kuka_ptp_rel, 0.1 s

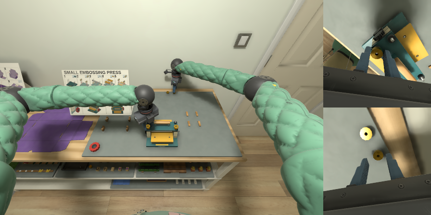R joints 78 23 -89 67 -99 82 -30, 961 -105 55, 0 1 -100, 96 -27 0, 39. L joints 76 41 -89 131 76 -91 126, 540 72 131, 0 0 -100, 59 -81 0, 28. Torso joints 703. Base. Camera 148 1 664, 71 0 -71, 0 -100 0

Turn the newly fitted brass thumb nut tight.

L: PTP_REL {A1 -1.10, A2 -0.07, A3 1.19, A4 -0.02, A5 -0.33, A6 -0.83, A7 11.60}
